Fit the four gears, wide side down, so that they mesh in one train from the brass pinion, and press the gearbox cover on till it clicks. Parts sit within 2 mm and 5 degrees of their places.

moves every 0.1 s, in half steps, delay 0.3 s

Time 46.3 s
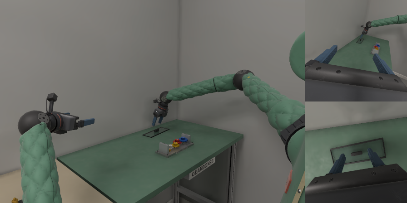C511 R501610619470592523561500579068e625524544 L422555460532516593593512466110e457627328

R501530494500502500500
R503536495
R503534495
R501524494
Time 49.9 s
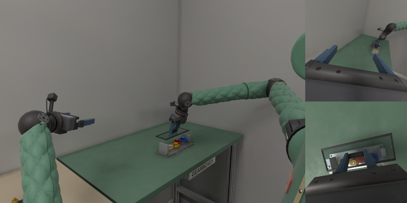C511 R524602551472592526569500573043e666537540 L422555460532516593593512466110e457627328

hold
R503498497
R503496497
hold
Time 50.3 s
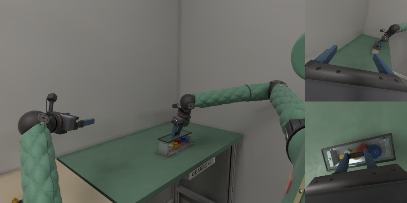C511 R527604543473592527570500572043e667540540 L421555460532516593593512466110e457627328

hold
hold
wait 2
R505494497
hold
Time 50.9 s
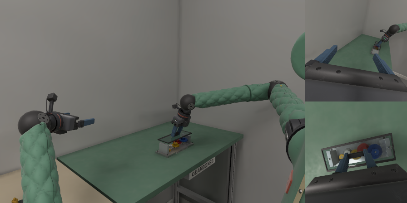C511 R527604543473592527570500572043e667539540 L421555460532516593593512466110e457627328

R504496499
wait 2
R504500499500502502500
R506504499
R506506499
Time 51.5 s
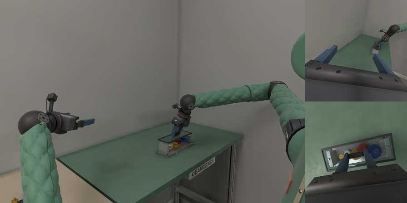C511 R527604543473592527570500572043e667540540 L421555460532516593593512466110e457627328

R505506497
R503506497
R503504497
hold
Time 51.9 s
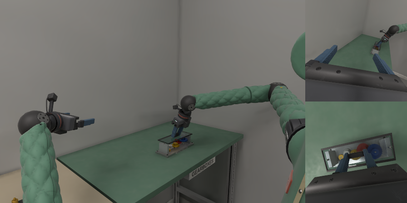C511 R527606544472592527570501571043e668542541 L422555460532516593593512466110e457627328

R504498499
hold
hold
R505504497
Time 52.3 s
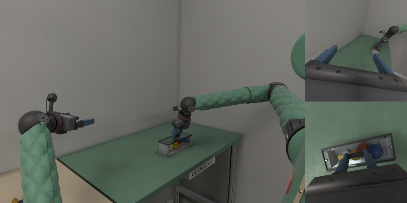C511 R527607544472592527570500571043e668542541 L421555460532516593593512466110e457627328

R505510497
R504516499
R504522499
R504522499
hold
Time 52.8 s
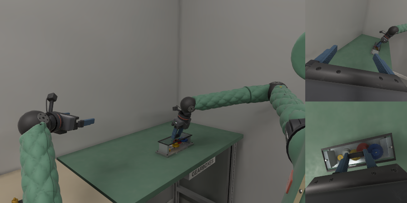C511 R527607544472592527570500572043e668541541 L422555460532516593593512466110e457627328

R505514497
R505506497
R505498497
R505490497
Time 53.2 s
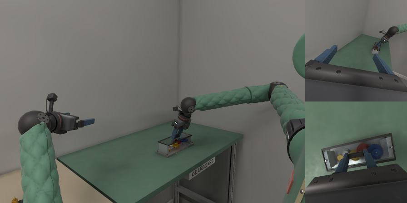C511 R527608544472592528570500571043e667542541 L422555459532516593593512466110e457627328

R505488497
hold
hold
hold
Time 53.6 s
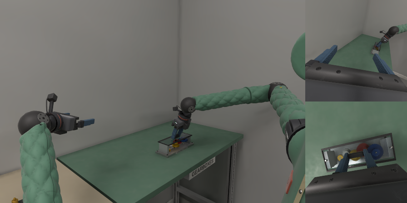C511 R527608544472592527570500571043e668542541 L421555460532516593593512466110e457627328

R505488497498500500521
hold
R505490497
hold
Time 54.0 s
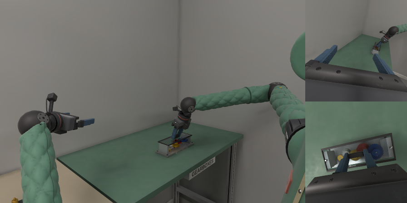C511 R527608544472592527570500572043e668542541 L421555460532516593593512466110e457627328

hold
R502490498
R504476499
R505456497
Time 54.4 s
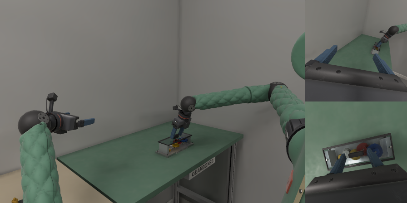C511 R527607544472592526570501572064e668541540 L422555460532516593593512466110e457627328

R507440495
R512424490
R518418485
R518422485
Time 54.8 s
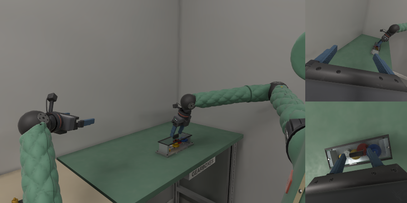C511 R527602544472592526570501572064e668541540 L421555460532516593593512466110e457627328

R515434487
R511454488
R508472492
R505484495e492486500
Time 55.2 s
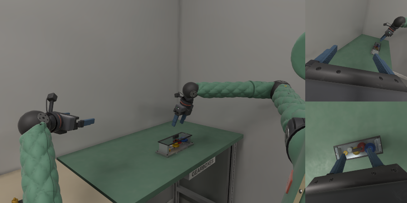C511 R529586541472592526570501572064e671539539 L422555460532516593593512466110e457627328

Re492486500
hold
hold
hold
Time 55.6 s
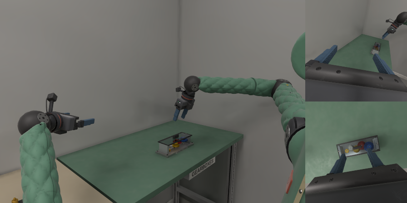C511 R531579540472592526570501572064e672538539 L421555460532516593593512466110e457627328

hold
hold
hold
hold
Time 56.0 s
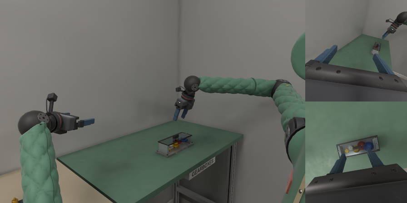C511 R531579540472592526570501572064e672538538 L421555460532516593593512466110e457627328

hold
hold
hold
hold
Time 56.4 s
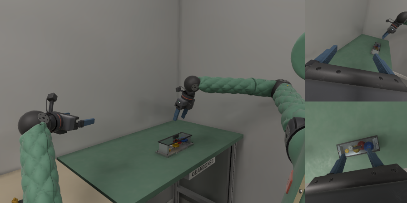C511 R531579540472592526570501572064e672538538 L421555460532516593593512466110e457627328

done
